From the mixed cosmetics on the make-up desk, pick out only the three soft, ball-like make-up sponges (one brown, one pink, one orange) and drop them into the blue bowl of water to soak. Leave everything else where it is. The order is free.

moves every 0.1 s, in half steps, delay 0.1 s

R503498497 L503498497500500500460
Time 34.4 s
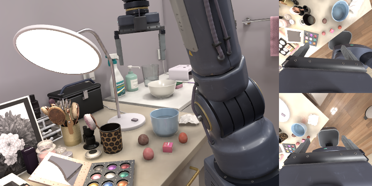C515 R568524468500600500599500515110e627465416 L499522419500600500599500515110e517464343

L501516496500506500460
L499542493500514500460
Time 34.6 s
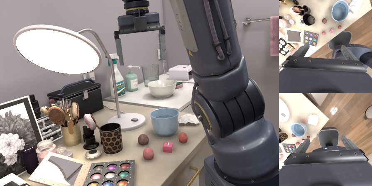C515 R568524468500600500599500515110e627465416 L499523419500600500599500514109e517464343

L497570489500520500460
L496594487500524500472
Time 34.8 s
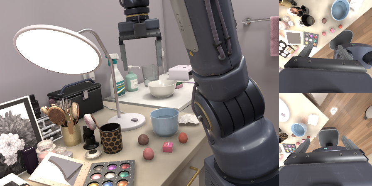C515 R568524468500600500599500515110e627465416 L499528419500600500600500508080e517464343

L496606487501526501500
L496610487501528501500
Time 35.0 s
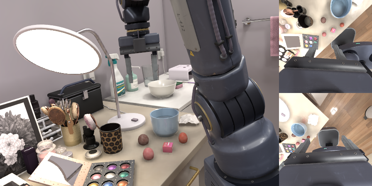C515 R568524468500600500599500515110e627465416 L498539418500600500600500499059e517464343

L496608487500528500500
L496610487500530500500
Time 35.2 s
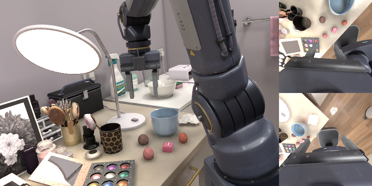C515 R568524468500600500599500515110e627465416 L498551416500600500599500489059e517463345

L496608487501528501500
L499602487501526501500
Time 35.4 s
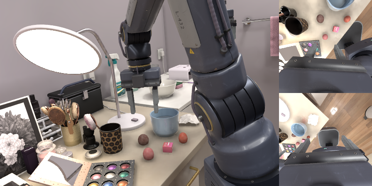C515 R568524468500600500599500515110e627465416 L497563415500600499598500478059e516462350

L497584489501522501500
L497566491500518500500
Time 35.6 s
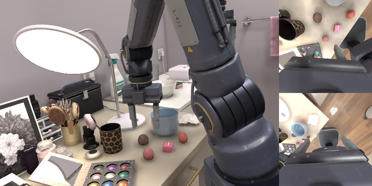C515 R568524468500600500599500515110e627465416 L497573414500600499595500469059e514462357

L500544494500510500500
L501516499501504501500
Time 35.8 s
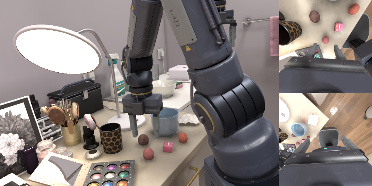C515 R568524468500600500599500515110e627465416 L496580413500600499593499464059e513462364

hold
hold
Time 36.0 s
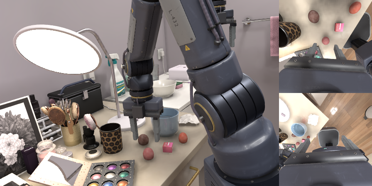C515 R568524468500600500599500515110e627465416 L496581413500600500593500463059e512462366

hold
hold
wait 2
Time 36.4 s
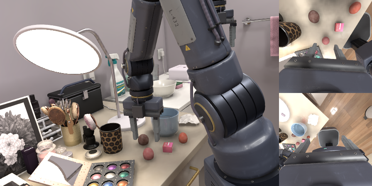C515 R568524468500600500599500515110e627465416 L496581413500600500593500463059e512462366

hold
L504520499
L504544499
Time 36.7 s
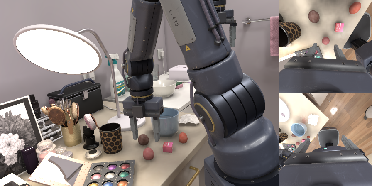C515 R568524468500600500599500515110e627465416 L496581413500600500593500463059e512462366

L504554499
L501550499500500500482
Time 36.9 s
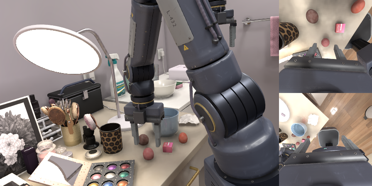C515 R568524468500600500599500515110e627465416 L497587413500600500593500463059e511462371

L501538499
L501528499
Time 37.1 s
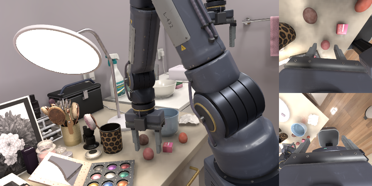C515 R568524468500600500599500515110e627465416 L496592413500600500593500463059e509464378

L503514497
hold
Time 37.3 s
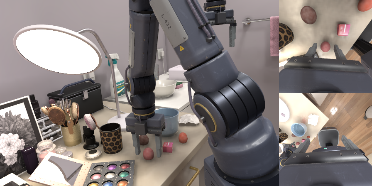C515 R568524468500600500599500515110e627465416 L497595413500600500593500463059e508465382

hold
hold
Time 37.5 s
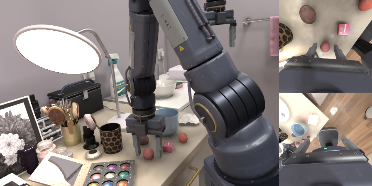C515 R568524468500600500599500515110e627465416 L497595413500600500593500463059e508465382

hold
L501498501500500500467
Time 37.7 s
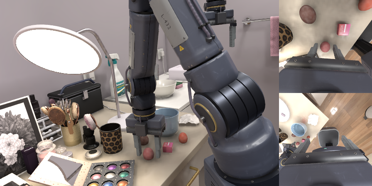C515 R568524468500600500599500515110e627465416 L497595413500600500593500463045e508465382

hold
L501498499
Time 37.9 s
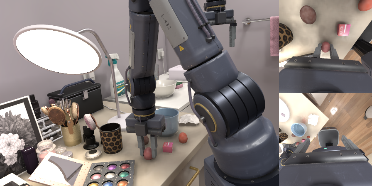C515 R568524468500600500599500515110e627465416 L497595414500600500593500463021e508465382

hold
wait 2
L506476506
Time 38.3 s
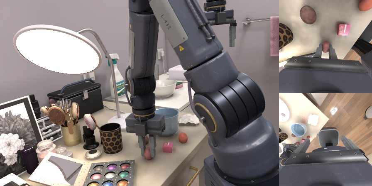C515 R568524468500600500599500515110e627465416 L497595413500600500593500463020e508465382

L511454517
L519436540
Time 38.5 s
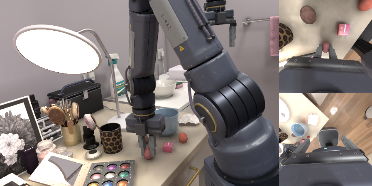C515 R568524468500600500599500515110e627465416 L497593414500600500593500463020e508464381

L526432558500502500500
L534434573500504500500
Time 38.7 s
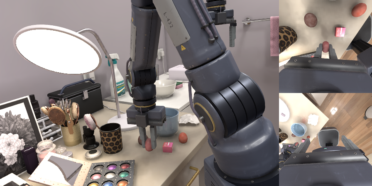C515 R568524468500600500599500515110e627465416 L498587417500600500593500463020e510463376

L539442580500504500500
L540450584500504500500
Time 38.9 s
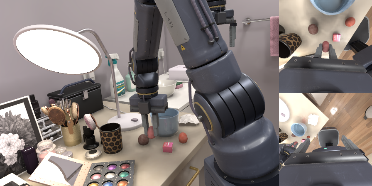C515 R568524468500600500599500515110e627465416 L502580425500600500592500462020e511462374

L540456584500504500500
L541462585501506499500
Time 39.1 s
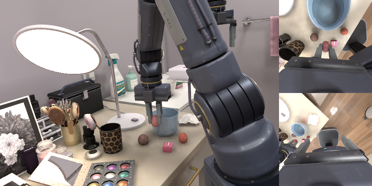C515 R568524468500600500599500515110e627465416 L506575434500600500592500461020e512462377

L543470587
L540482584500504500500
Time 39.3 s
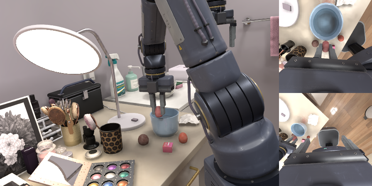C515 R568524468500600500599500515110e627465416 L510571443500600500591500459020e513463382

L537494575500504500500
L526510555501504501500
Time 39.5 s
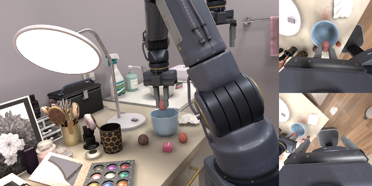C515 R568524468500600500599500515110e627465416 L514569452500600499591500458020e514464389

L518522533503504500500
L507518513
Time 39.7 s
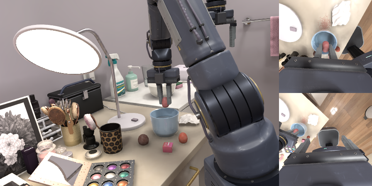C515 R568524468500600500599500515110e627465416 L517570459500600499590500456020e515466395

L503506503
L501498499500500500500
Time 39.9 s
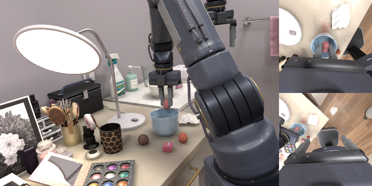C515 R568524468500600500599500515110e627465416 L518572461500600500589500455020e515466398

L501498499
hold
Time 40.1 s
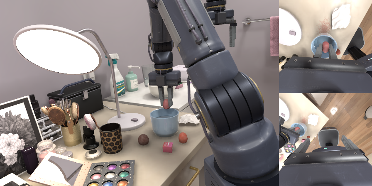C515 R568524468500600500599500515110e627465416 L518572461500600500589500455020e515466398

L500502497
L500518497
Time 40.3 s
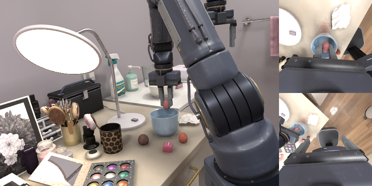C515 R568524468500600500599500515110e627465416 L518572461500600500589500455020e515467398

L500534497500500500519
L500540497
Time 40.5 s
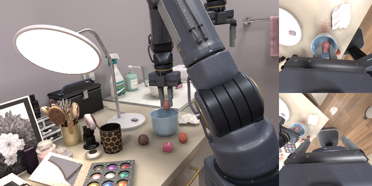C515 R568524468500600500599500515110e627465416 L518573461500600500589500455020e515467399

L500532497
L500518497
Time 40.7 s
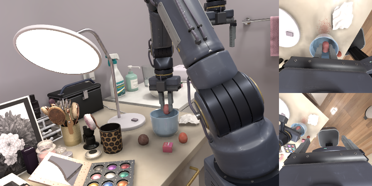C515 R568524468500600500599500515110e627465416 L518578461500600500589500455020e515468401

hold
hold
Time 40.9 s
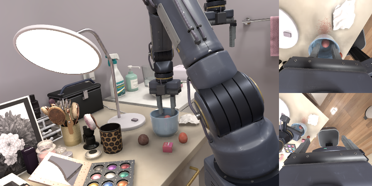C515 R568524468500600500599500515110e627465416 L517580460500600500589500455039e515469403

hold
hold
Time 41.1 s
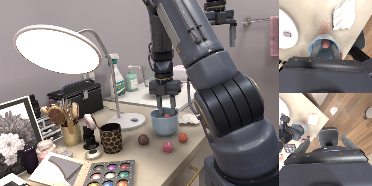C515 R568524468500600500599500515110e627465416 L517580460500600500589500455039e515469403

hold
hold
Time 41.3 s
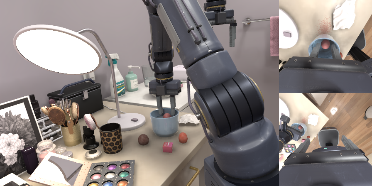C515 R568524468500600500599500515110e627465416 L517580460500600500589500455039e515469403

L494478491
L485460481500502500524
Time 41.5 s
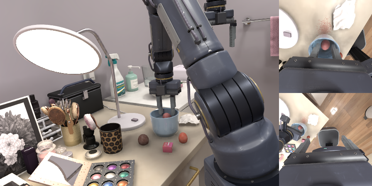C515 R568524468500600500599500515110e627465416 L517580460500600500589500455039e515469403

L464456463500504500500
L444466446500504500500
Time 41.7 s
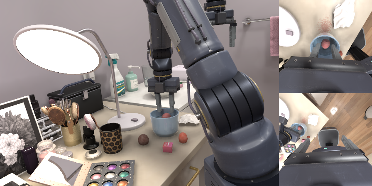C515 R568524468500600500599500515110e627465416 L516576459500600500589500455039e515467399

L432484435500504500500
L429500433500506500500
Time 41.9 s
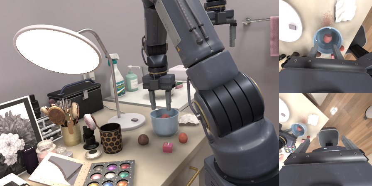C515 R568524468500600500599500515110e627465416 L510573454500600500589500453056e513465392

L433516437500506500500
L443526444499506501500
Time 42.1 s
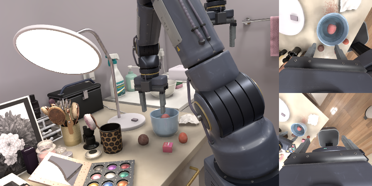C515 R568524468500600500599500515110e627465416 L503573447501600500588500452063e511465386

L461534460499506501500
L476534476501506501500
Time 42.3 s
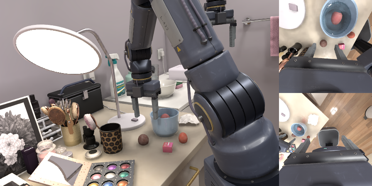C515 R568524468500600500599500515110e627465416 L496575441501600500586499450063e509465384

L492522489
hold
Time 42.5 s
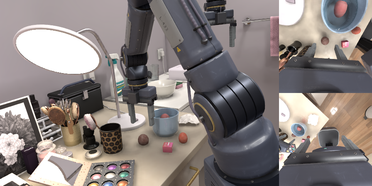C515 R568524468500600500599500515110e627465416 L493579438500600500585500448063e508465385

hold
hold
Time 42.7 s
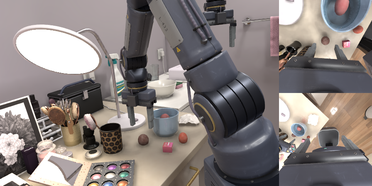C515 R568524468500600500599500515110e627465416 L493580438500600500585500447063e508465385

L501522499
L501546499
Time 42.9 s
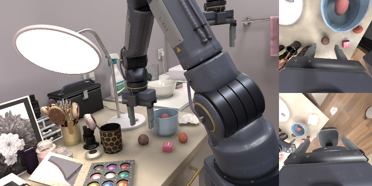C515 R568524468500600500599500515110e627465416 L493581438500600501585500447063e508465385

L503556497
L501550499500500500482
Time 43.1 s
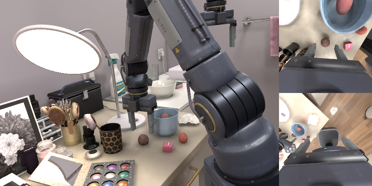C515 R568524468500600500599500515110e627465416 L493587438500600500585500447063e507467389

L501542499
L501530499
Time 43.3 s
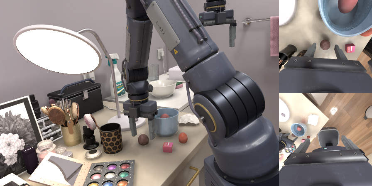C515 R568524468500600500599500515110e627465416 L493592438500600500585500447063e506469393

L501514499
hold
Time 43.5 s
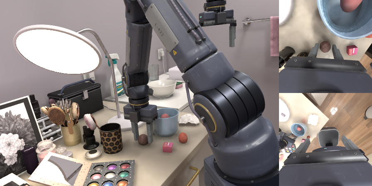C515 R568524468500600500599500515110e627465416 L493595438500600500585500447045e505470396

hold
L501498499500500500477
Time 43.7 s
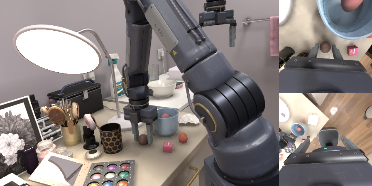C515 R568524468500600500599500515110e627465416 L493595438500600500585500447045e505471396

hold
hold
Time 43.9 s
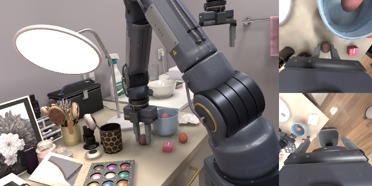C515 R568524468500600500599500515110e627465416 L493595438500600500585500447025e505471396

hold
L503498500500500500497
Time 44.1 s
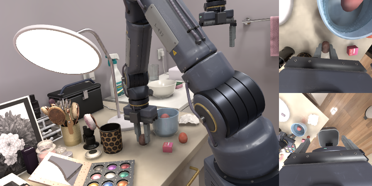C515 R568524468500600500599500515110e627465416 L493595438500600500585500447023e505471396

hold
hold
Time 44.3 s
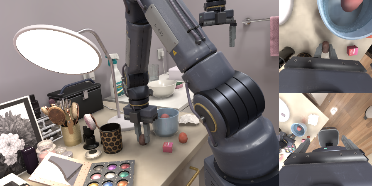C515 R568524468500600500599500515110e627465416 L493595438500600500585500447021e505471396

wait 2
L501474499
L503446500
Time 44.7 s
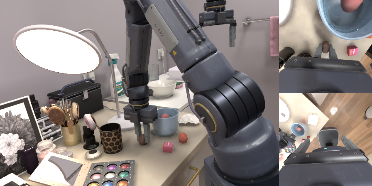C515 R568524468500600500599500515110e627465416 L493595438500600500585500447021e505471396

L508420503500494500500
L518408510500490500500
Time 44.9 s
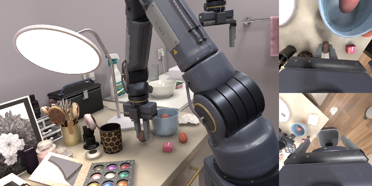C515 R568524468500600500599500515110e627465416 L493590438500600500585500448021e506469393

L538416522500486500500
L556432535500484500500
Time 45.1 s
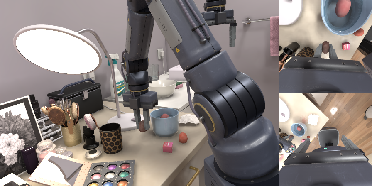C515 R568524468500600500599500515110e627465416 L495581439500600500587500451021e508466386

L567460543499484501500
L570482546500484500500
